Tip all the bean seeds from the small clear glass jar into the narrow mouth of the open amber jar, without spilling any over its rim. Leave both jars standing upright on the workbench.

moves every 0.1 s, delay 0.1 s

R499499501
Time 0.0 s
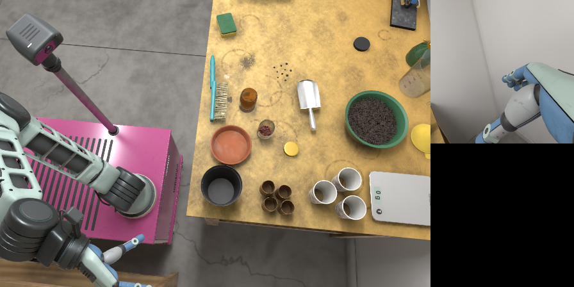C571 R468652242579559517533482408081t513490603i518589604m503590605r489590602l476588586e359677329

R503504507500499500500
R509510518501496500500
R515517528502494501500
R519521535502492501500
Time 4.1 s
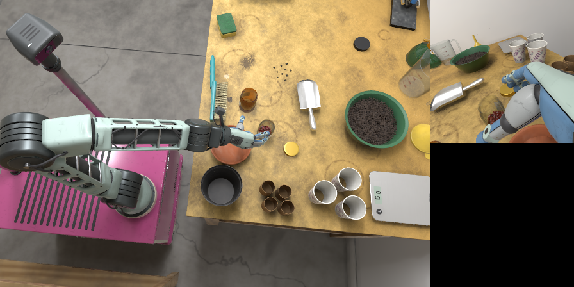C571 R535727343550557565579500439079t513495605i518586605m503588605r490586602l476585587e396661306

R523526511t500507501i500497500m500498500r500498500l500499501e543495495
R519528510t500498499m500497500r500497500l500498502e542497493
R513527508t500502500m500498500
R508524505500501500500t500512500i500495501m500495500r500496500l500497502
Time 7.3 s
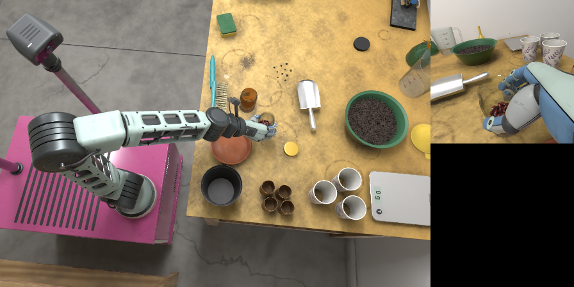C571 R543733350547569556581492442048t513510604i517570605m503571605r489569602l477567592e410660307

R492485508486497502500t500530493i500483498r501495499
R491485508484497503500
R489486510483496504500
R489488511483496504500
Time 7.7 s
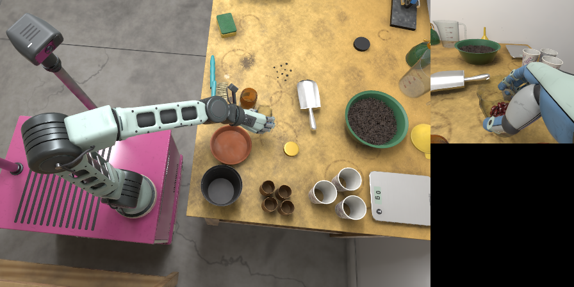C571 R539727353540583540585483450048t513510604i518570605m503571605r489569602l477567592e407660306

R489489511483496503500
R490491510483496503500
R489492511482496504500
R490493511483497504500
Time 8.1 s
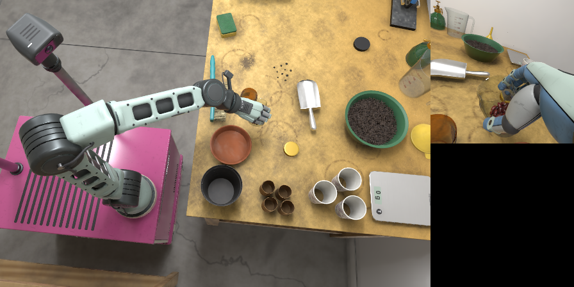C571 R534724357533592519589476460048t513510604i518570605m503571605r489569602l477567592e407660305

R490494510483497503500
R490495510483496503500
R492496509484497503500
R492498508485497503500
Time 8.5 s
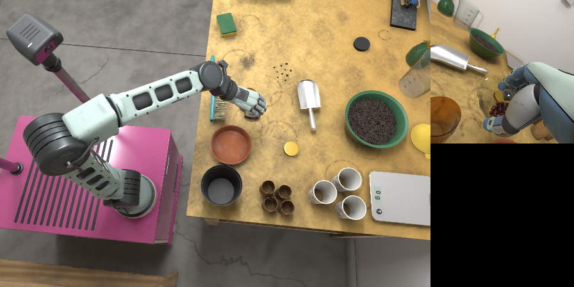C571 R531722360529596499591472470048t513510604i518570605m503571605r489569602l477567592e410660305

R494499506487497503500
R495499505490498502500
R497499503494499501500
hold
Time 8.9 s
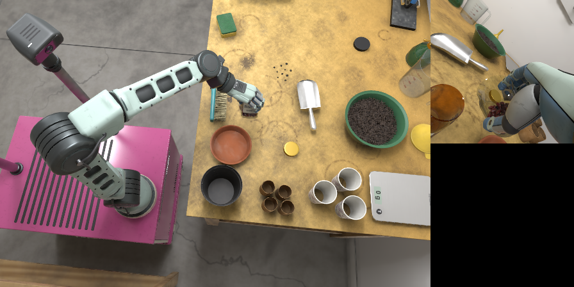C571 R529722362526595484593471478048t513510604i518570605m503571605r489569602l477567592e414660306

hold
hold
hold
hold
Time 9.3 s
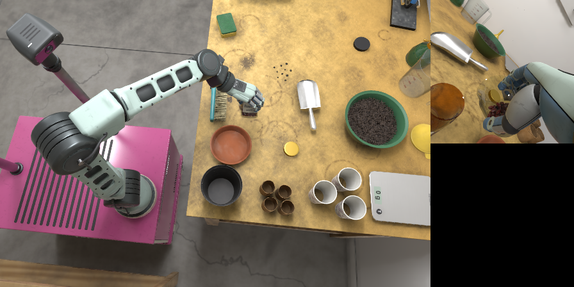C571 R529722362526595483593471479048t513510604i518570605m503571605r489569602l477567592e415660306

Rt499531493i499483498m501490499
R499498500498498502500
R500499501496496505500
R502500502493494507500
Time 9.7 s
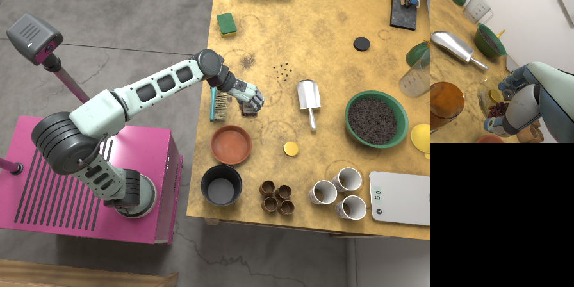C571 R529722363523595481595474482048t511509604i518569605m504571605r489569602l477567592e416660306

R502502502491492510500
R502503502489492511500
R502504503488492511500t502532492i499484498
R502505503487493512500
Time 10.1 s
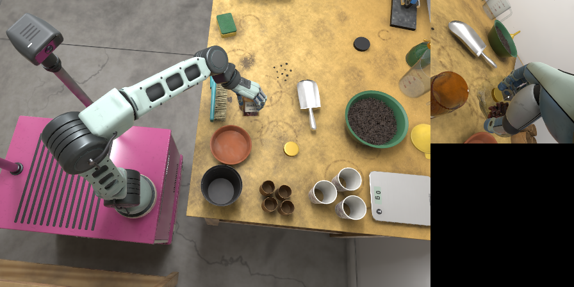C571 R530724363511594468599487496048t511509604i518569605m504571605r489569602l477567592e423660307

R502505503487494511500
R502504504486494510500
R501504504485494510500
R501504504484495509500
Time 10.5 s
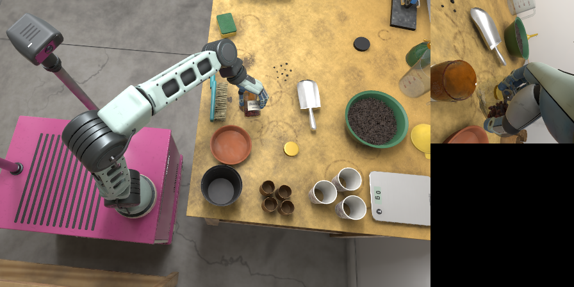C571 R530726364501588452600502506048t512509604i518570605m504571605r489569602l477567592e431661308

R501503504484495508500
R501502505484495507500
R501500506483495505500
R501499506484495503500
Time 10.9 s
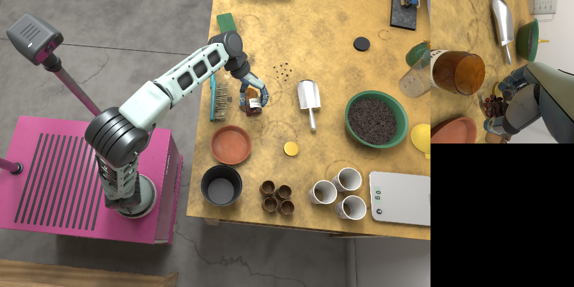C571 R531727366496571430598516511048t512510604i518570605m504571605r489569602l477567592e445665313

R500499505485495502500t503531492
R500499505486495500500
R499499505486495499500
R499500505487496499500
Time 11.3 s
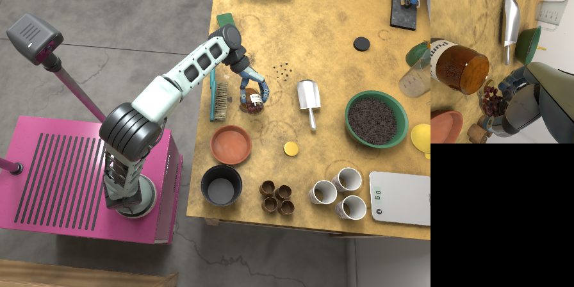C571 R532726367500557418597520514048t514510604i518570605m504571605r489569602l477567592e449667316

R498499504489496498500
R499499504490496497500
R499499503491497497500t499531493
R498499503491497498500
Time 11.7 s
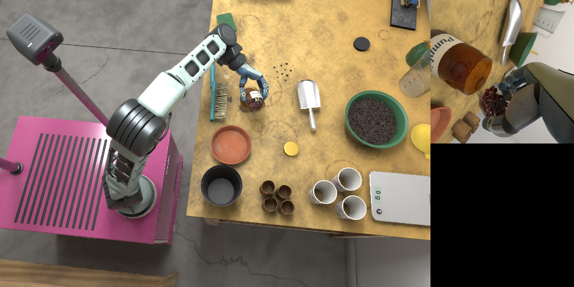C571 R532726369507542410597519517048t514510604i518570605m504571605r489569602l477567592e452668319

R498499503492497498500
R499499502493497498500
R499499502493497498500
R498499503493497498500
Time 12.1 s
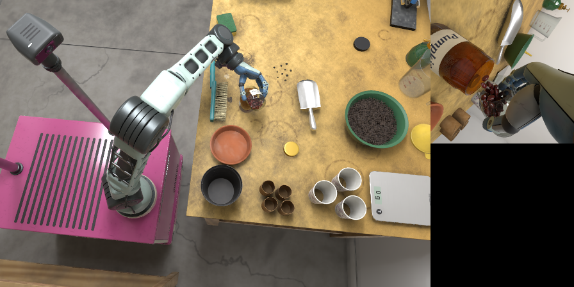C571 R532726370512531406596519519048t513510605i518570605m504571605r489569602l477567592e453669321

R498499502493498498500t502534491i500481497m500488498r500496500l500497500
R498498502493498497500
R498499503493497497500
R498499502493497497500
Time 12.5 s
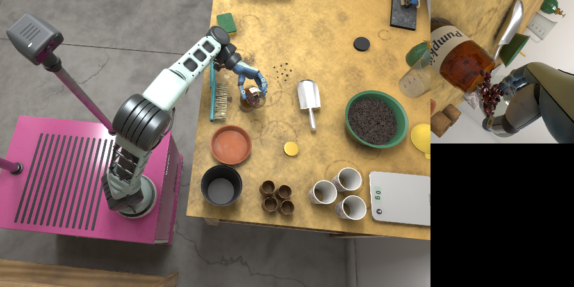C571 R532725371518519404596517521048t514510605i518570605m503571605r489569602l477564592e454670324

R498499501493497498500
R498499502493497498500
R498499503494498497500e506503502
R498500502494498497500
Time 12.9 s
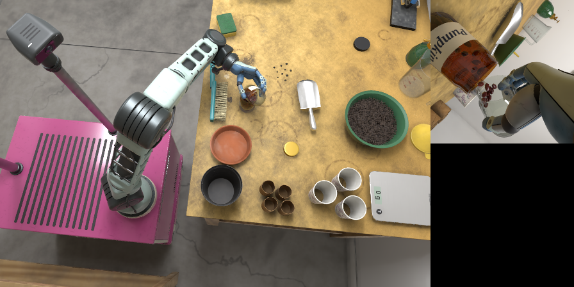C571 R531725372522509403596516523048t514510605i518570605m503571605r489569602l477564592e456671325

R499500501493497497500
R498499502495498498500
R498499501498499499500
hold
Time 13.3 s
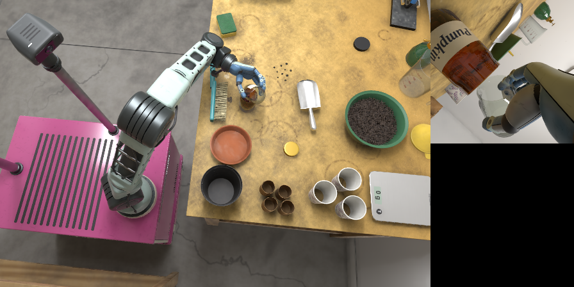C571 R531725373525502403596515525048t514510605i518570605m503571605r489569602l477564592e456671326

hold
hold
hold
hold
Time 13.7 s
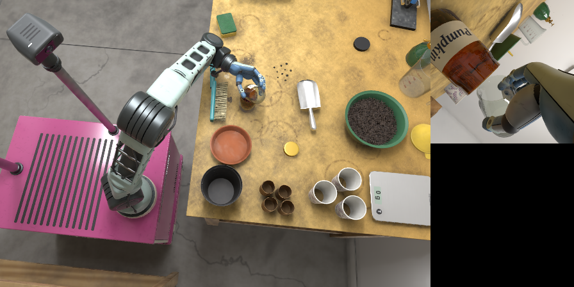C571 R531725373525502403596515525048t514510605i518570605m503571605r489569602l477564592e456671326

hold
R500495498505501499500
R501492496510503497500
R502490494514503496500
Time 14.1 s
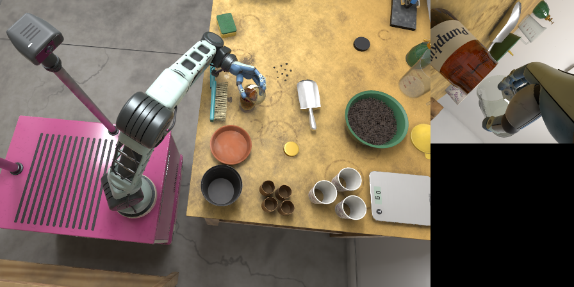C571 R531724372524508403596511524048t514510605i518570605m503571605r489569602l477564592e455671325

R503490493517503496500
R503489492518504496500
R503490492518504496500
R503490491518504495500
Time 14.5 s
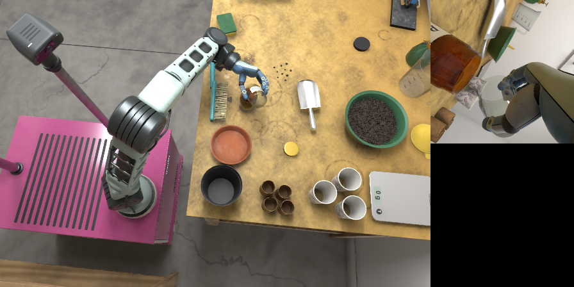C571 R533721370520528406598501521048t514510605i518570605m503571605r489569602l477564592e452669321

R503490491519504495500
R504491490518504496500
R504492490518503496500
R503493490518503495500
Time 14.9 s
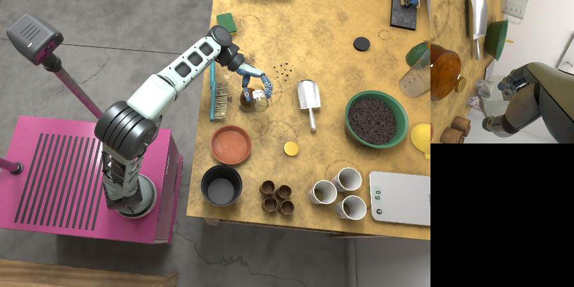C571 R535719366517552416599490514048t514510605i518570605m503571605r489569602l477564592e446666316

R503493490519504495500
R504494491518504496500
R504495490518504496500
R503495490518504495500
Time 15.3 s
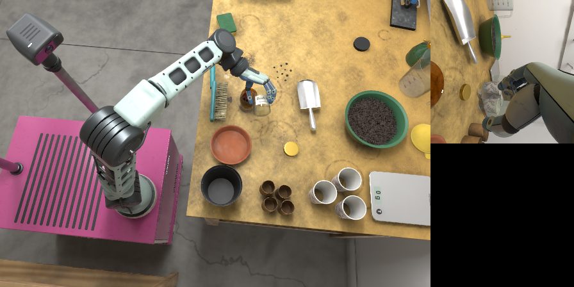C571 R537717362517572432598481504048t514510605i518570605m503571605r489569602l477564592e440664312

R503496490518504495500
R503497490518503496500
R503498491518503496500
R503499491519504495500
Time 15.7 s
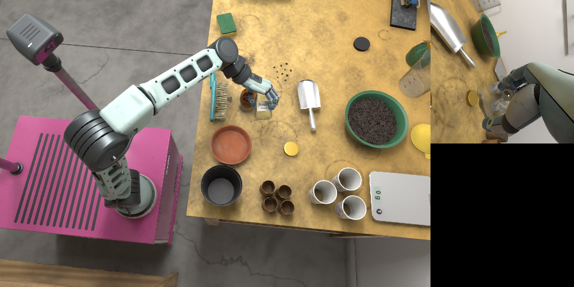C571 R539717358519586453597475493048t514510605i518570605m503571605r489569602l477564592e432662308

R503500491518504495500
R503501491518503496500
R503502491518503496500
R502503492518504495500
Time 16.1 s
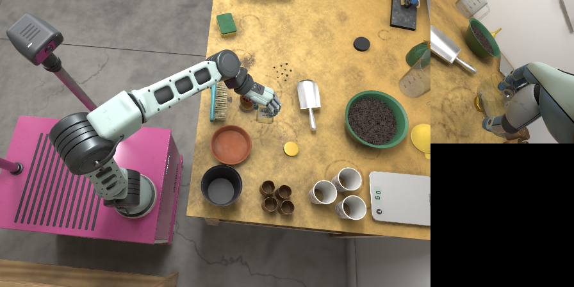C571 R541718355522595477594473480048t514510605i518570605m503571605r489569602l477564592e424660306

R501504492518504495500
R501505492518504496500
R501506493518504496500
R502506493518504496500
